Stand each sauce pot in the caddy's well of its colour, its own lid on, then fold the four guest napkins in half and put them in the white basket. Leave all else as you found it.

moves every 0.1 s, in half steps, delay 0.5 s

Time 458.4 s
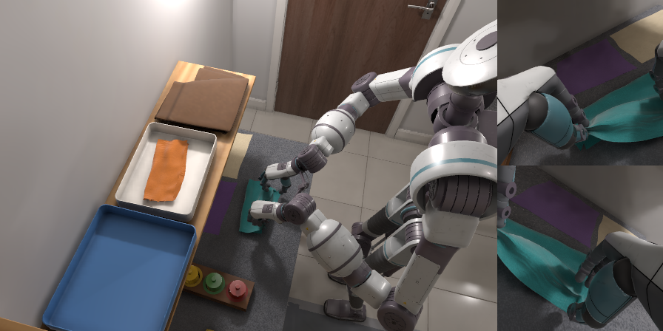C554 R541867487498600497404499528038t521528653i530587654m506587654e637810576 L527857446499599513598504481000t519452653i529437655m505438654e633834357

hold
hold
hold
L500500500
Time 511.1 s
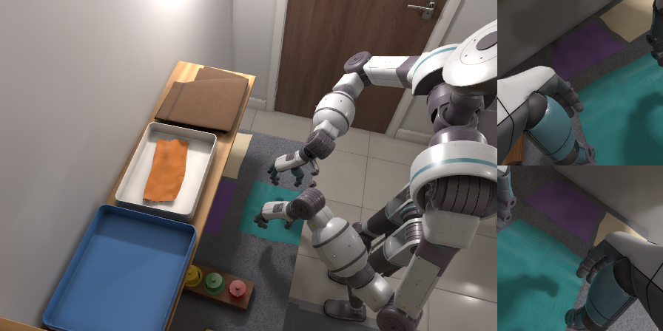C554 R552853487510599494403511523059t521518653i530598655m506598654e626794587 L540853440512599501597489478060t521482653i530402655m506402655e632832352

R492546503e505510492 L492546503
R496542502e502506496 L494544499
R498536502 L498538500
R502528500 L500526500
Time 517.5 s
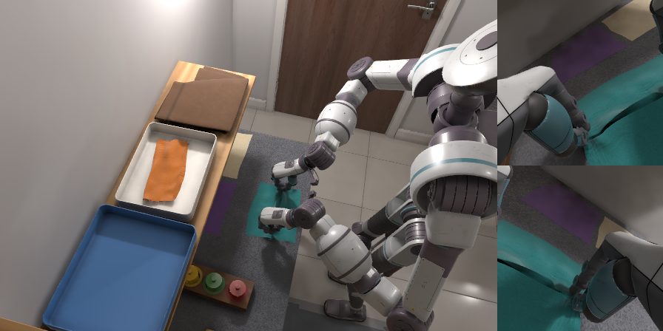C554 R548864488498600497403499523000t522542652i531558654m505556652e631799585 L537864442499600504597502477000t520457651i530445652m507447651e639832350

R500500500 Lt500509502i500494502m500495503
Lt500503502i500493502m500496502
Li500496502
Lt500497501
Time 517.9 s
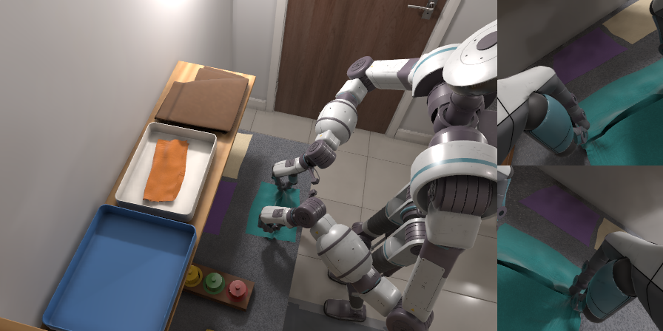C554 R548862488498600497403499523000t522542652i531558654m505556652e630799585 L537862442499600505597502477000t521454650i530442652m507443650e639831350

Lt500496500
Lt500500501i500490500m500490500
Lt500504500i500487500m500486500
Lt500508500i500483501m500486500
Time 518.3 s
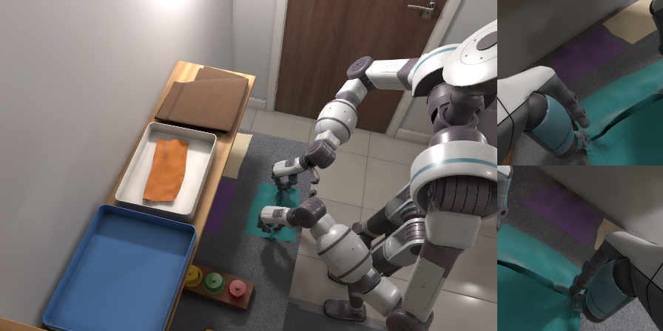C554 R548862488498600497403499523000t522542652i531558654m505556652e630799585 L537862442499600505597502477004t521461652i530436654m506437654e639831350

Lt501506500i500492499m500490500
Li500497499
hold
hold
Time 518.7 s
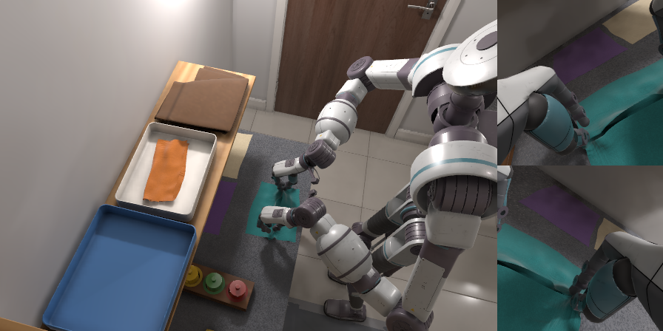C554 R548862488498600497403499523000t522542652i531558654m505556652e630799585 L537862442499600505597502477004t521457653i530433655m506434654e639831350

hold
R500502500
R500504500 L502504500
R500508500e498498502 L504508502
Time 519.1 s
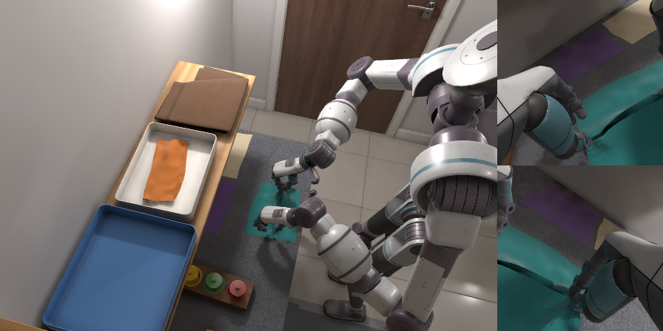C554 R548862488498600497403499523000t522542652i531558654m505556652e630799585 L537862442499600505597502477025t521464653i530419654m506419654e639831350

R500514500e498498500 L506514503
R498518502e500502498 L504518502502500498500
R498522502 L502522500
R500526500 L502524498
R500524500 L500522500
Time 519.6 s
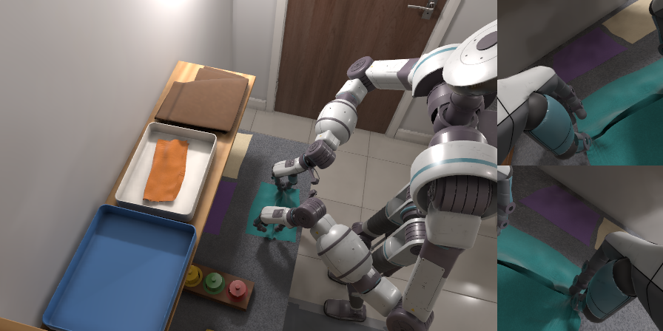C554 R548862488498600497403499523000t522542652i531558654m505556652e631799585 L537863442500600505597502477026t521465653i530419654m506418654e639831350

R500522502 L500522500
R500520502 L500520500
R498514502 L500516500
R500510500 L500510500
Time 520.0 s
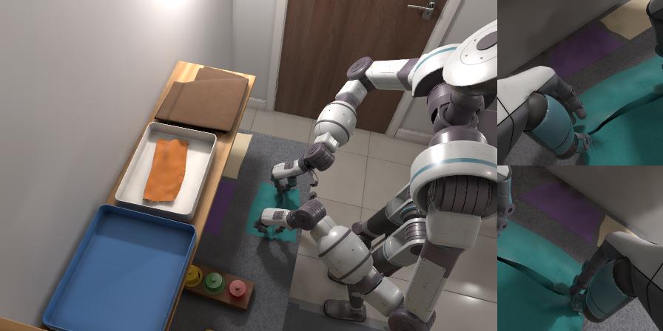C554 R548867488499600497403499523000t522542652i531558654m505556652e631799585 L538867442500600506597501477026t521465653i530419654m506418654e640831350

L500506500
hold
R500508500 L500506500t500501500m500500501
hold
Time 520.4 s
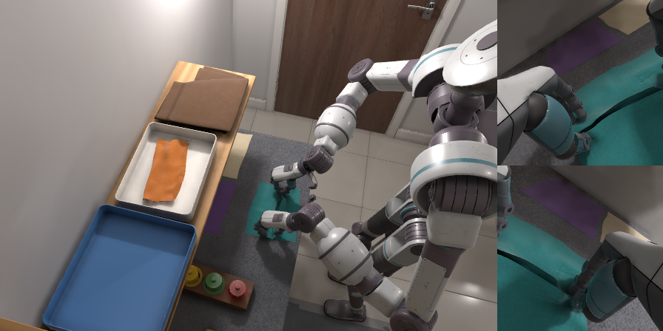C554 R547871488498600497403499523000t522543652i531559654m505556652e632801584 L538871442500600506597501477026t521465653i530419654m506418654e642832350

R500508500502500500500 Lm500501501
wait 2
Rt502521493i497488494m501498498 Lt500505501i500496501m500495501
Rt501502499i499513503m500517502 Lt500510501i500492501m500490501
Rt500479502i500533502m499532504 Lt500515500i500489500m500485500
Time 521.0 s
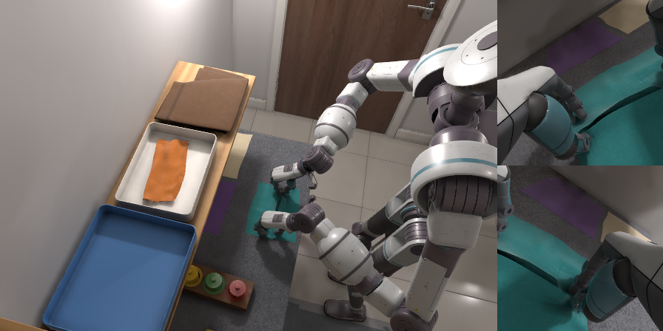C554 R547871488498600496403499523000t522543652i531559654m505557653e632801584 L538871442500600506597501477026t521465653i530419654m506419654e642832350

Rt501470502i501538501m500534502 Lt500521500i499489499m500481500
Rt500471502i501533500m501528500 Lt500523499i499489499m501480499
Rt500482500i500527497m502525499 Lt500523499i500489500m501480500
Rt500488500i500514498m502521498 Lt500522498i500489500m501481499
